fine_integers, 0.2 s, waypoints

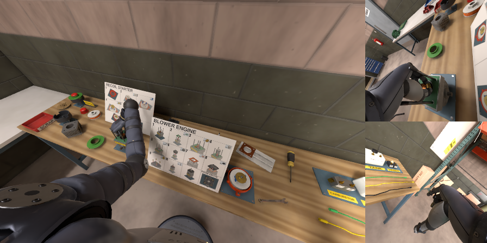R 69 -768 1056, 17 -29 -94, 47 -81 34, 62, tips 15 -6 124, 15 99 125, 6 44 74, -10 40 66, -22 40 59. L 473 501 957, -6 -4 -100, 55 -83 0, 0, tips 15 -35 124, 17 -56 126, 7 -44 67, -10 -41 59, -22 -41 54. Base. Camera 127 22 1555, 66 19 -72, 27 -96 0
6917,-76841,105617,27087,7286,1223,6200,1474,-550,12432,1513,9931,12535,613,4370,7415,-987,4046,6578,-2175,3950,5925,47259,50134,95683,29845,8988,-1007,0,1537,-3520,12426,1658,-5567,12557,654,-4381,6655,-1006,-4092,5906,-2165,-4062,5371,0,0,0

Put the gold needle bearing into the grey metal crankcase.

6895,-76847,105607,27087,7284,1227,6174,1437,-537,12435,1510,9947,12541,614,4371,7426,-991,4039,6557,-2157,3952,5933,47171,50100,95975,29846,8988,-1007,39,1555,-3996,12286,1717,-5121,12414,607,-4375,6683,-1045,-4132,5875,-2154,-4092,5382,0,1,0
